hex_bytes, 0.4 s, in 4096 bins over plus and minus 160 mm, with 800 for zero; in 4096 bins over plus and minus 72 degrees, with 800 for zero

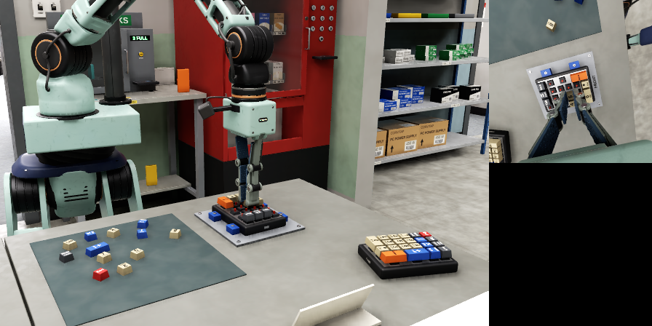R 9 331 915, 0 100 0, -53 1 85, 14. Camera 385, 0 28 96, 100 0 0

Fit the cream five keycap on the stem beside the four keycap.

8007FE7CD800800800D28
